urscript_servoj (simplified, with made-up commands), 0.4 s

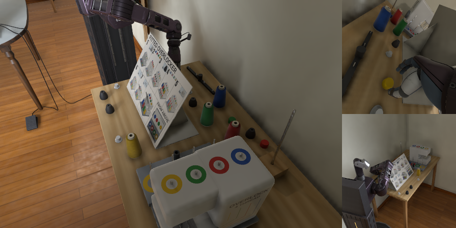R joints 103 -4 -122 89 -105 81 -48, 505 60 60, -1 0 -100, 81 -59 0, 47, tips 13 10 105, 20 69 105, 5 69 105, -9 34 55, -18 33 50. Torso joints 527. Base. Camera 1293 -555 769, -57 41 -72, 60 80 -2
servoj([1.7959, -0.0766, -2.1373, 1.5522, -1.8385, 1.4071, -0.8334])
rq_move(106)
set_thumb([0.013, 0.010, 0.105])
set_index([0.020, 0.069, 0.105])
set_middle([0.005, 0.069, 0.105])
set_ring([-0.009, 0.034, 0.055])
set_little([-0.018, 0.033, 0.050])
set_torso([0.527])
set_base([0.000, 0.000, 0.0000])

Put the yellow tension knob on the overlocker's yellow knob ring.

servoj([1.7625, -0.0756, -2.1416, 1.5422, -1.8698, 1.4061, -0.8244])
set_thumb([0.013, 0.009, 0.105])
set_middle([0.005, 0.070, 0.105])
